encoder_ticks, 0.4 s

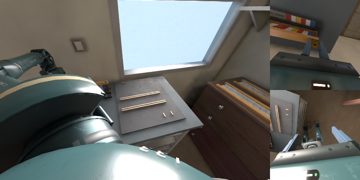R joints 150 30 -117 91 -41 98 -128, 390 -145 473, 0 0 -100, 0 -100 0, 110. L joints 89 119 -97 58 -86 84 -1, 44 780 149, 0 0 -100, -86 50 0, 25. Torso joints 453. Base. Head 47 42. Camera 86 61 548, 51 54 -67, 73 -68 0
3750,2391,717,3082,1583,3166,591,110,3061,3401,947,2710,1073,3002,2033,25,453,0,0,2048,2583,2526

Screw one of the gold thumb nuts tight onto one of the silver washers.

3751,2390,718,3078,1584,3170,589,110,3052,3401,953,2715,1072,3002,1459,17,451,0,0,2048,2583,2526
